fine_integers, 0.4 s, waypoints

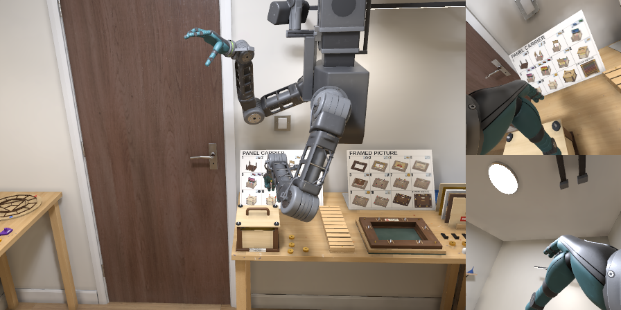R 503 91 834, 53 77 -34, 48 6 88, 96, tips 15 -12 123, 21 106 124, 4 106 125, -13 107 122. L 230 -59 189, -4 -2 -100, -30 95 0, 96, tips 15 12 123, 23 -103 125, 6 -106 125, -10 -40 66. Base. Camera 210 1599 992, 11 -93 -35, -99 -11 -3
50261,9145,83432,11518,21854,17165,9600,1497,-1206,12306,2111,10567,12423,396,10634,12532,-1254,10670,12162,22955,-5947,18949,4715,-30617,165,9600,1521,1223,12301,2309,-10328,12512,600,-10576,12522,-1033,-4025,6624,0,0,0

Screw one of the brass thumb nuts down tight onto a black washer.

50260,9145,83435,11517,21854,17166,9600,1492,-1200,12307,2112,10562,12425,393,10631,12533,-1256,10666,12164,22079,-5222,18611,6912,-30268,151,6476,1540,-851,12437,2377,-8376,12585,595,-8438,12525,-1034,-4025,6593,-10,-1,-1
